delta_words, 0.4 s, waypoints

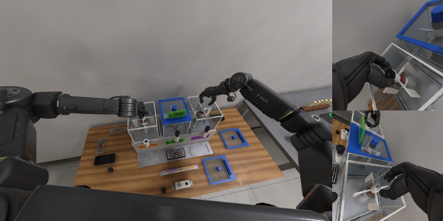R 223 471 426, -1 100 -1, -86 0 51, 28, tips 13 19 105, 20 60 106, 6 60 105, -8 34 55, -18 33 50. L -132 499 363, 0 100 0, 1 0 -100, 24, tips 11 -21 105, 20 -56 106, 5 -58 105, -8 -34 56, -18 -32 50. Base. Head 5 52. Camera 847, 0 79 62, 100 0 0

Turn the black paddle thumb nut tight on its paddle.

R left 2 up 1 near 1 close 1t501500500m500500500r500500500l499500499 L left 2 cw 48 close 17t506468487i498516494m499514495r500500497l501500497 B500500500
